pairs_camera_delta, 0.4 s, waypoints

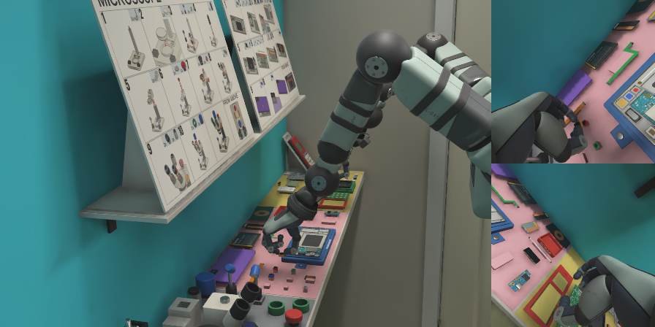R 235 42 1591, 5 96 28, -95 -4 30, 20, tips 14 16 91, 14 62 91, 5 36 62, -9 34 56. L 75 198 1256, 7 96 27, 97 -1 -24, 3, tips 14 -26 91, 15 -47 92, 6 -37 54, -8 -34 49. Base. Camera 591, -5 -96 -28

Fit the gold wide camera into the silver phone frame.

R: position x=+0 y=+0 z=+0 grip=+1 thumb thumb_x=-1 thumb_y=-1 thumb_z=-1 index index_x=+0 index_y=+0 index_z=+0 middle middle_x=+0 middle_y=+0 middle_z=+0 ring ring_x=+0 ring_y=+0 ring_z=+0 | L: position x=+27 y=-10 z=+58 rotation rx=-0.5 ry=+1.0 rz=-0.9 grip=-3 thumb thumb_x=+1 thumb_y=-6 thumb_z=-2 index index_x=+1 index_y=+6 index_z=-4 middle middle_x=+0 middle_y=-1 middle_z=-1 ring ring_x=+0 ring_y=-2 ring_z=-2 | base forward=+0 left=+0 turn_left=+0.0
